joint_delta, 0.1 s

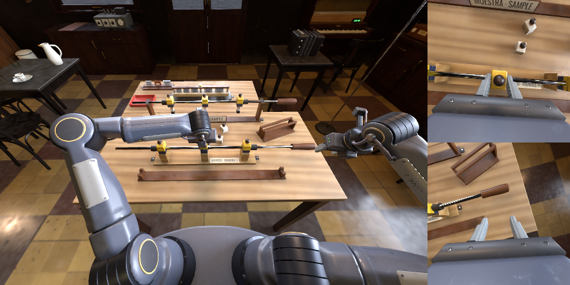R joints 97 52 121 110 105 -87 31, 394 -421 216, 42 -7 -91, -17 -99 0, 49. L joints 16 53 67 104 94 -76 79, 501 44 136, 42 0 -91, 1 -100 0, 33. Torso joints 485. Base. Head 0 50. Camera 49 -2 675, 64 0 -77, 0 -100 0

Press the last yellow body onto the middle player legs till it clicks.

L499505492505488507509490 B500500500
